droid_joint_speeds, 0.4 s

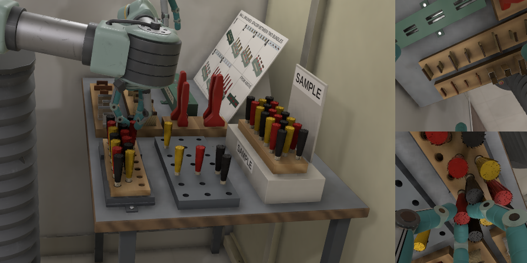R joints 83 23 -89 110 -133 110 116, 433 -57 101, 0 0 -100, -42 91 0, 15, tips 0 -14 145, 14 8 145, -14 8 145. L joints 106 39 -99 80 -116 115 -88, 565 268 248, 0 0 -100, 0 -100 0, 142, tips 0 82 147, 71 -41 147, -71 -41 147. Torso joints 318. Base. Camera 188 -1100 557, 33 85 -40, 94 -32 10

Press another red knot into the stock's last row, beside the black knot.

[0.10, 0.00, 0.05, 0.04, 0.07, 0.08, 0.00, 0.86, 0.000, -0.009, -0.002, 0.009, 0.004, 0.001, -0.009, 0.004, 0.001, 0.00, 0.01, 0.00, 0.03, 0.00, 0.00, 0.01, 0.00, 0.000, 0.000, 0.000, 0.000, 0.000, 0.000, 0.000, 0.000, 0.000, 0.000, 0.000, 0.000, 0.000]
